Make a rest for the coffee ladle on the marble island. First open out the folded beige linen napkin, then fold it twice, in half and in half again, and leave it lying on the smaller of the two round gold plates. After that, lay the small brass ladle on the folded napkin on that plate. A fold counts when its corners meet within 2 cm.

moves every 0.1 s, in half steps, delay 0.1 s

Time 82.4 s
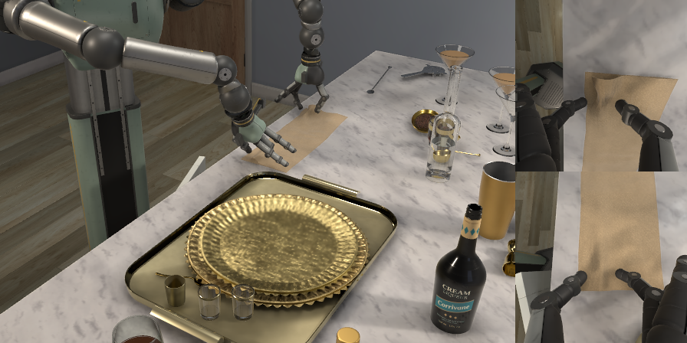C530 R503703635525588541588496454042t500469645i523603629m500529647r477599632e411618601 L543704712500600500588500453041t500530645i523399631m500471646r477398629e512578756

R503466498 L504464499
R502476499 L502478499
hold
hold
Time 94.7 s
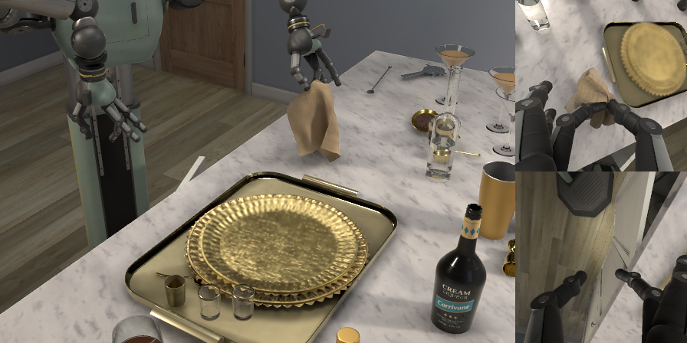C530 R407669590500600500599501487042t500469645i523603629m500529647r477599632e338573577 L538657638521582447423480439000t500517644i523422645m500500642r477422645e520586750

hold
Lt500480491
hold
hold
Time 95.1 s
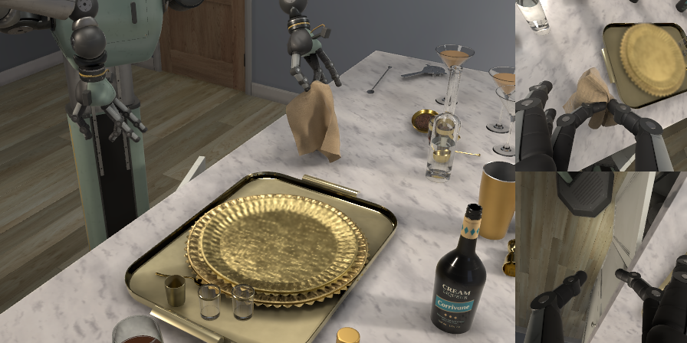C530 R407669590500600500599500487042t500469645i523603629m500529647r477599632e338573577 L538657637521582447423480439000t500517644i523422645m500500643r477422645e520586750

hold
hold
hold
hold
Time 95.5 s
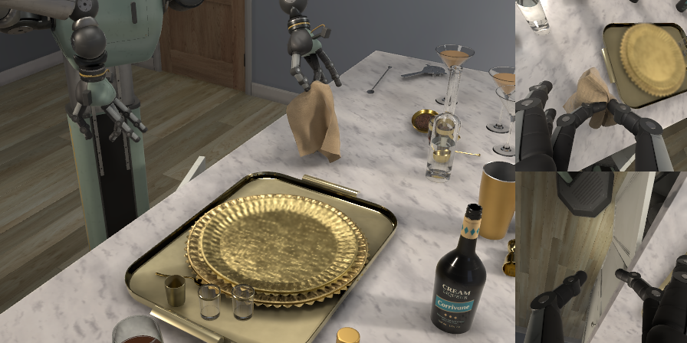C530 R407669590499600500599501487042t500469645i523603629m500529647r477599632e338573577 L538657637521582447423480439000t500517644i523422645m500500643r477422645e520586750

hold
hold
hold
hold
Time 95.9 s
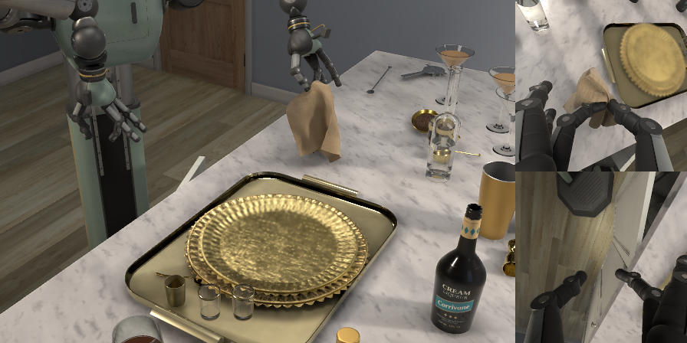C530 R407669590500600500599501487042t500469645i523603629m500529647r477599632e338573577 L538657638521582447423480439000t500517644i523422645m500500643r477422645e520586750

hold
hold
Le509522498
Le516546500
Le517558499
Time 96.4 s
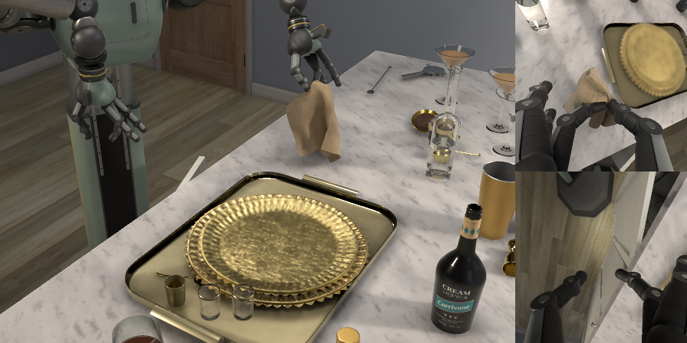C530 R407669590500600500599500487042t500469645i523603629m500529647r477599632e338573577 L537657637521582446423480439000t500517644i523422645m500500643r477422645e521590750

Le516556498
Le515554493
Le512544493
L496498501e511538494
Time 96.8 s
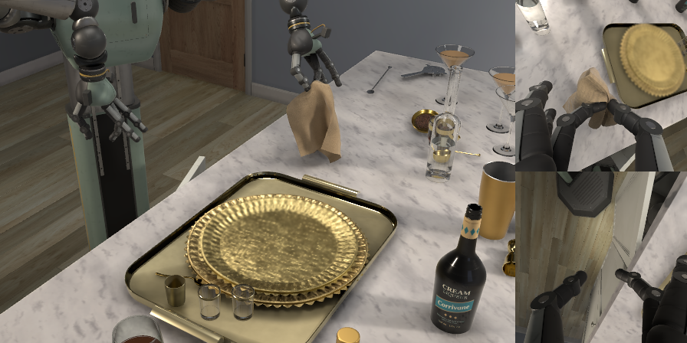C530 R407669590500600500599501487042t500469645i523603629m500529647r477599632e338573577 L538657638521582446423480439000t500517644i523422645m500500643r477422645e523600750

Le509532493
hold
Le507518492
Le507520492
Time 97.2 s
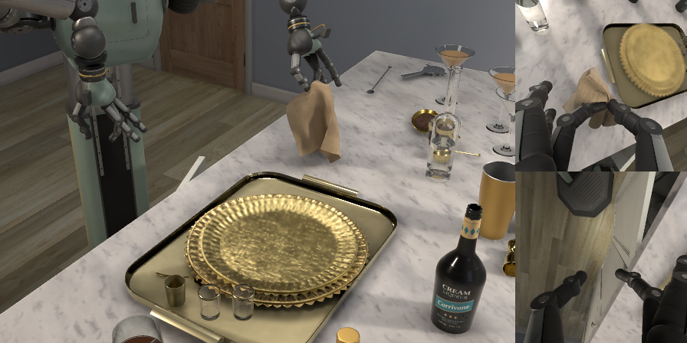C530 R407669590500600500599500487042t500469645i523603629m500529647r477599632e338573577 L538657638521582447423480439000t500517644i523422645m500500643r477422645e524604749

L496496501
Le507514492
hold
L497496500500502497500e505512493
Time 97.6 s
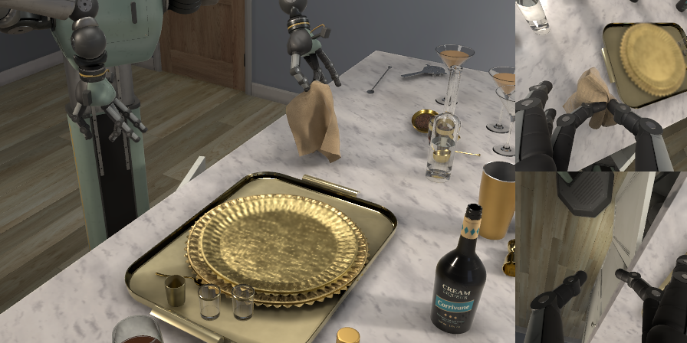C530 R407669590500600500599501487042t500469645i523603629m500529647r477599632e338573577 L538657638521582446423480439000t500517644i523422645m500500643r477422645e525607748

Le505510493
L497498502500500500500
Re503500498 Le503510495
hold
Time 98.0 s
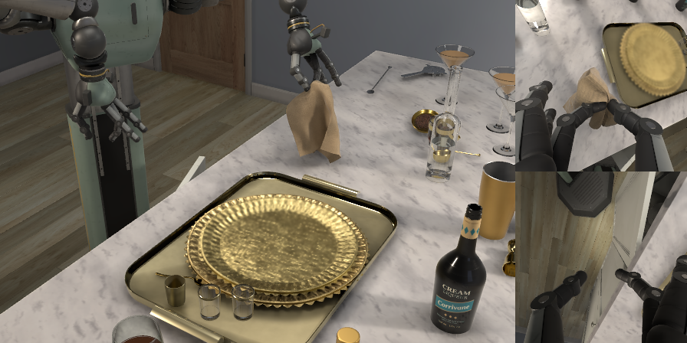C530 R407669590500600500599501487042t500469645i523603629m500529647r477599632e338573577 L538657638521582447423480439000t500517644i523422645m500500643r477422645e525608748

L497496500
L497498500
Re502498499 Le503510495
hold
